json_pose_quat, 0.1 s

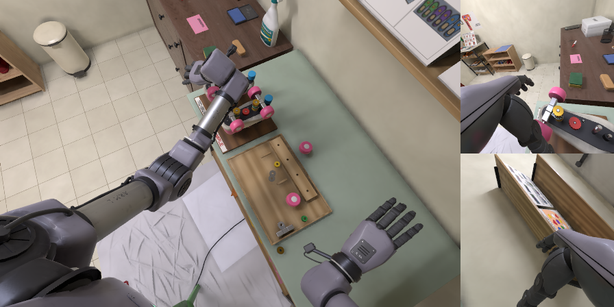R 444 -255 299, 75 -49 -44, 58 16 80, 96, tips 15 -12 123, 26 105 124, 5 106 125, -16 106 122, -40 102 103. L 626 382 203, 33 -8 -94, 2 -100 9, 96, tips 15 33 110, 28 -127 110, 5 -127 111, -18 -128 107, -44 -121 87. Base. Head 33 69. Camera 207 30 869, 30 20 -93, 54 -84 0
{"right": {"position": [0.444, -0.255, 0.299], "rotation": [0.509, 0.633, 0.566, 0.139], "gripper": 0.096, "thumb": [0.015, -0.012, 0.123], "index": [0.026, 0.105, 0.124], "middle": [0.005, 0.106, 0.125], "ring": [-0.016, 0.106, 0.122], "little": [-0.040, 0.102, 0.103]}, "left": {"position": [0.626, 0.382, 0.203], "rotation": [0.045, 0.985, 0.017, 0.168], "gripper": 0.096, "thumb": [0.015, 0.033, 0.110], "index": [0.028, -0.127, 0.110], "middle": [0.005, -0.127, 0.111], "ring": [-0.018, -0.128, 0.107], "little": [-0.044, -0.121, 0.087]}, "base": [0.000, 0.000, 0.000], "head": [0.575, 1.201]}

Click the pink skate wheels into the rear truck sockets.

{"left": {"position": [0.633, 0.386, 0.206], "rotation": [0.048, 0.987, -0.088, 0.125], "thumb": [0.015, 0.034, 0.109], "middle": [0.005, -0.127, 0.110]}, "head": [0.572, 1.200]}
